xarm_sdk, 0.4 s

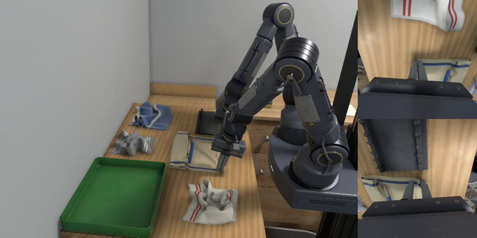R 373 -101 21, 21 0 -98, -98 1 -21, 19. L 375 126 20, 21 0 -98, 98 -1 21, 2. Base. Camera 418 1105 706, 10 -88 -46, -99 -13 2
right.set_servo_cartesian([373.1, -101.4, 21.1, -168.2, 0.0, -90.7])
right.set_gripper_position(144)
left.set_servo_cartesian([375.0, 125.6, 19.6, 167.9, -0.1, 89.4])
left.set_gripper_position(15)
base.move(0.0, 0.0, 0.0)

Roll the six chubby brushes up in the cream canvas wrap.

right.set_servo_cartesian([373.7, -101.8, 24.2, -168.1, 0.0, -90.7])
right.set_gripper_position(218)
left.set_servo_cartesian([375.1, 125.4, 19.6, 167.8, 0.0, 89.4])
left.set_gripper_position(0)
base.move(0.0, 0.1, 0.0)
